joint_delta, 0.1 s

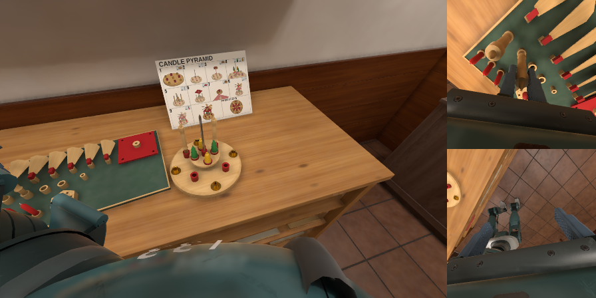R joints -16 142 42 84 -40 107 -151, 387 -286 535, 0 0 -100, 0 -100 0, 110. L joints 101 113 -107 65 -91 83 37, 136 754 130, -1 -1 -100, 100 -9 -1, 18. Torso joints 448. Base. Head 23 46. Camera 104 31 557, 64 27 -72, 39 -92 0

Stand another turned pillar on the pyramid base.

R500499500500500500500500 L488502534504494522500492 E499500
